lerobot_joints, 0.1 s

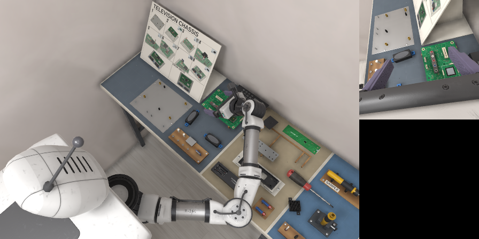R joints 56 84 -79 93 -54 70 -56, 780 80 137, 1 79 -62, 100 -2 -1, 110. Torso joints 542. Base. Camera 245 -395 1282, 28 41 -87, 70 -71 -10
{"j1.pos": 55.6, "j2.pos": 83.8, "j3.pos": -79.0, "j4.pos": 93.0, "j5.pos": -53.7, "j6.pos": 69.9, "j7.pos": -55.9, "grip.pos": 100, "t1.pos": 541.9, "forward.pos": 0.0, "left.pos": 0.0, "turn_left.pos": 0.0}

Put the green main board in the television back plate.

{"j1.pos": 55.1, "j2.pos": 83.5, "j3.pos": -80.0, "j4.pos": 92.3, "j5.pos": -53.9, "j6.pos": 69.4, "j7.pos": -57.7, "grip.pos": 100, "t1.pos": 543.0, "forward.pos": 0.0, "left.pos": 0.0, "turn_left.pos": 0.0}
